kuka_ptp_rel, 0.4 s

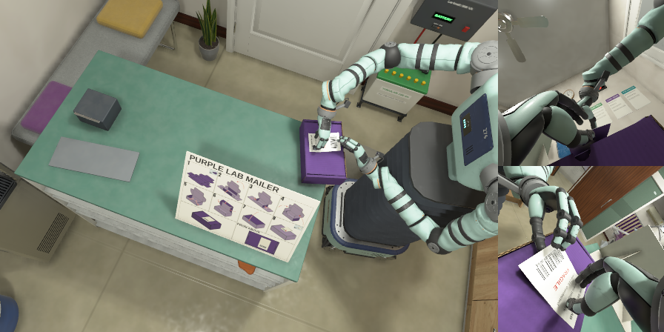R joints 58 29 -51 79 105 -74 -31, 502 -7 966, 14 5 -99, -10 99 3, 28, tips 12 19 104, 18 60 105, 4 61 105. L joints 2 12 -45 101 47 34 -48, 415 -16 982, 82 -51 -26, -33 -6 -94, 19, tips 12 -23 104, 18 -54 105, 4 -54 105. Torso joints 334. Base. Camera 751 610 2101, -1 -39 -92, -99 -15 8

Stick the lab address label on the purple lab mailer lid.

R: PTP_REL {A1 0.01, A2 -0.06, A3 0.02, A4 -0.20, A5 0.06, A6 -0.01, A7 -0.15}
R: GRIP(35.9)
R: SET_thumb({thumb_x 0.8, thumb_y -1.4, thumb_z 0.0})
R: SET_index({index_x -0.1, index_y 1.0, index_z 0.5})
L: PTP_REL {A1 -0.83, A2 -0.04, A3 -0.20, A4 0.79, A5 -0.17, A6 -0.16, A7 -0.40}
L: GRIP(17.5)
L: SET_thumb({thumb_x -0.6, thumb_y -0.2, thumb_z 0.1})
